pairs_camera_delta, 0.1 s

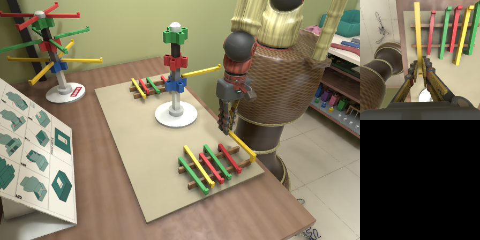R 158 21 830, -1 79 61, -89 28 -37, 11. Base. Camera 634, 0 -78 -62

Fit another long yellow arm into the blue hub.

position x=-49 y=-24 z=-9 rotation rx=+0.1 ry=-6.6 rz=-5.3 grip=-11 | base forward=+0 left=+0 turn_left=+0.0
